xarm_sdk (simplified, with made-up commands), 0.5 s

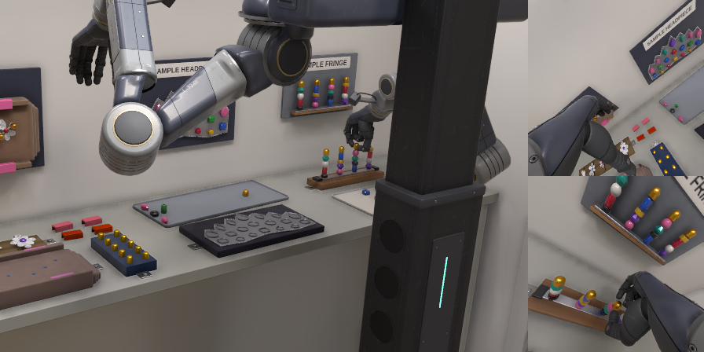R 456 -349 903, 4 -1 -100, 99 -14 5, 12, tips 18 28 106, 17 66 108, 7 44 74, -10 40 66, -22 40 58. L 354 402 1149, 0 0 -100, -100 0 0, 96, tips 15 12 123, 21 -106 124, 4 -106 125, -13 -107 122, -28 -104 102. Base. Camera -941 947 1434, 77 -55 -31, -57 -82 6
right.set_servo_cartesian([455.6, -349.2, 902.8, 177.4, 0.0, 82.0])
right.set_gripper_position(106)
right.move_thumb(17.5, 28.0, 106.0)
right.move_index(17.3, 66.4, 108.1)
right.move_middle(6.7, 43.6, 73.9)
right.move_ring(-10.0, 40.3, 65.8)
right.move_little(-21.8, 39.7, 58.5)
left.set_servo_cartesian([354.4, 401.7, 1149.0, 179.8, -0.2, -90.0])
left.set_gripper_position(850)
left.move_thumb(15.0, 12.0, 123.1)
left.move_index(21.1, -105.6, 124.2)
left.move_middle(4.0, -106.2, 125.3)
left.move_ring(-12.6, -106.9, 121.5)
left.move_little(-28.2, -104.4, 102.2)
base.move(0.0, 0.0, 0.0)

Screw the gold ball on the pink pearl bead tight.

right.set_servo_cartesian([457.7, -347.0, 901.8, 177.0, -0.4, 143.3])
right.set_gripper_position(28)
right.move_thumb(17.5, 33.1, 106.3)
right.move_index(18.4, 57.9, 107.9)
right.move_middle(6.7, 44.0, 73.3)
right.move_ring(-10.0, 40.3, 66.0)
right.move_little(-20.7, 38.7, 59.3)
left.set_servo_cartesian([354.6, 400.8, 1149.1, 179.8, -0.1, -90.0])
